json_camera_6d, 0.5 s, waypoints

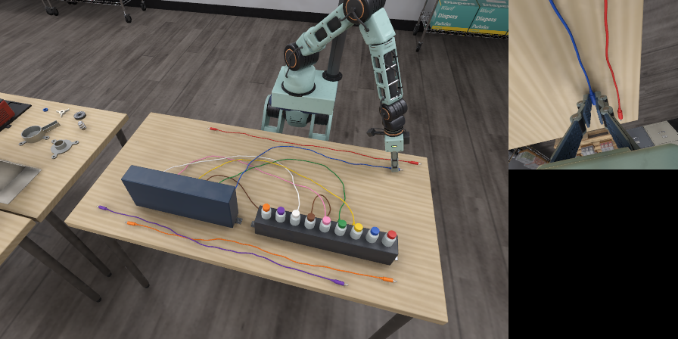R 564 -14 1200, 33 68 65, 27 -73 62, 11. Base. Camera 936, -3 -66 -75
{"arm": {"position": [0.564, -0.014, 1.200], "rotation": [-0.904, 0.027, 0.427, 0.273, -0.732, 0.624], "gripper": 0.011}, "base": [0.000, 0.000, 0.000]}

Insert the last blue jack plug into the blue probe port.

{"arm": {"position": [0.562, -0.028, 1.181], "rotation": [-0.881, -0.025, 0.472, 0.346, -0.715, 0.607], "gripper": 0.000}, "base": [0.000, 0.000, 0.000]}
